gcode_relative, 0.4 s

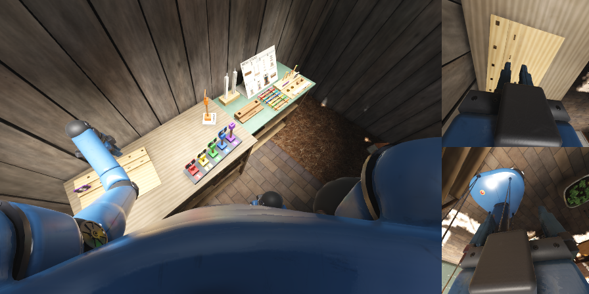R 150 -204 926, 1 0 -100, 0 -100 0, 94. L 515 483 1019, 4 -6 -100, -87 -49 0, 21. Base. Camera 95 -9 1718, 47 -7 -88, -14 -99 0

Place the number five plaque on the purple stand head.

T2 G91 G1 X-29.3 Y88.4 Z10.1 A0.9 B0.7 C-0.8 S21.2
